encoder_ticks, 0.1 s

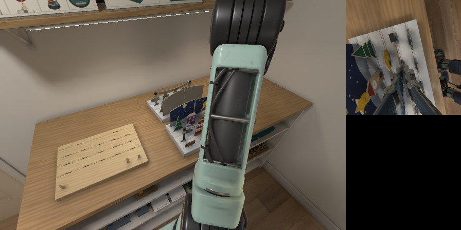R joints 36 27 -8 101 4 51 -136, 393 -336 108, 0 -2 -100, -100 0 0, 2. Torso joints 344. Base. Head -27 43. Camera -6 97 636, 66 -33 -68, -45 -89 0
2455,2354,1953,3199,2090,2633,504,2,344,0,0,2048,1743,2534

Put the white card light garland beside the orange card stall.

2455,2354,1953,3198,2090,2633,504,14,344,0,0,2048,1744,2534
